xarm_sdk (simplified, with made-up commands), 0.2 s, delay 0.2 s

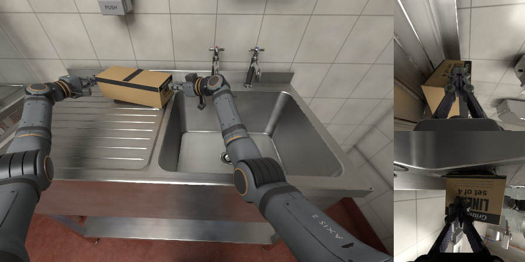R 768 129 362, 54 79 -29, -83 55 -4, 0. L 803 461 371, 92 -34 -17, 17 -5 98, 0. Camera 138 5 702, 72 2 -69, 4 -100 0
right.set_servo_cartesian([767.6, 129.4, 361.8, -172.1, 72.8, -116.1])
right.set_gripper_position(0)
left.set_servo_cartesian([803.5, 461.5, 371.2, 100.1, 0.4, 69.8])
left.set_gripper_position(0)

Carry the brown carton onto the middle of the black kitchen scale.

right.set_servo_cartesian([764.7, 126.9, 361.8, -172.8, 72.9, -116.3])
left.set_servo_cartesian([805.4, 461.9, 370.8, 100.5, 0.7, 68.8])
